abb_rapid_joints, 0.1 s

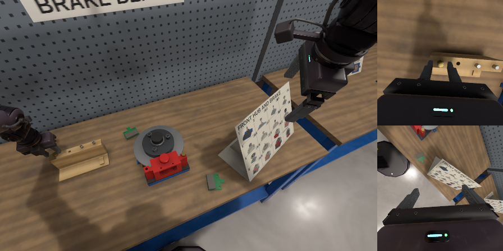R joints 154 52 -122 120 -82 27 -107, 444 -233 522, 29 0 -96, 94 -19 28, 110. L joints 79 57 -117 47 -48 15 -67, 528 590 124, 16 7 -98, 39 -92 0, 37. Torso joints 932. Base. Head 0 50. Camera 133 2 788, 64 0 -77, 0 -100 0
T_ROB_R: MoveAbsJ [154.1,52.1,-122.5,120.4,-82.1,26.6,-106.8], vmax, fine, tool0;
T_ROB_R: g_MoveTo 110.0;
T_ROB_L: MoveAbsJ [78.8,57.2,-117.2,46.9,-47.7,15.4,-67.3], vmax, fine, tool0;
T_ROB_L: g_MoveTo 36.5;
Set_torso [931.6];
Set_base [0.0,0.0,0.0];
Set_head [0.0,50.4];

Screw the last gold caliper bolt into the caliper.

T_ROB_R: MoveAbsJ [154.2,52.2,-122.4,120.6,-82.2,26.7,-106.8], vmax, fine, tool0;
T_ROB_L: MoveAbsJ [76.7,56.0,-117.0,45.2,-46.0,15.8,-67.0], vmax, fine, tool0;
